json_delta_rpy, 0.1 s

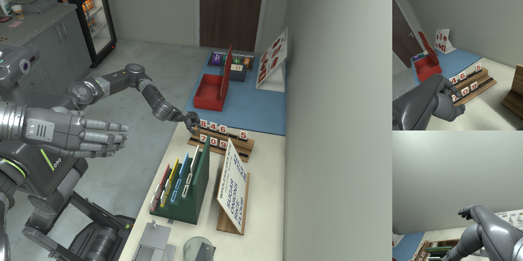R 409 -153 730, 20 78 -60, 97 -23 3, 96, tips 15 -12 123, 21 106 124, 4 106 125, -13 107 122, -28 104 102. L 452 404 192, 41 -8 -91, -31 -95 -5, 8, tips 15 -30 125, 15 -63 126, 7 -43 74, -10 -41 66, -21 -39 59. Base. Camera 710 -496 1106, -20 69 -70, 96 27 -1

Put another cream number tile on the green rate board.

{"left": {"position": {"x": 1.5, "y": 18.9, "z": -7.2}, "rotation": {"roll": 0.9, "pitch": 0.0, "yaw": 2.9}}}
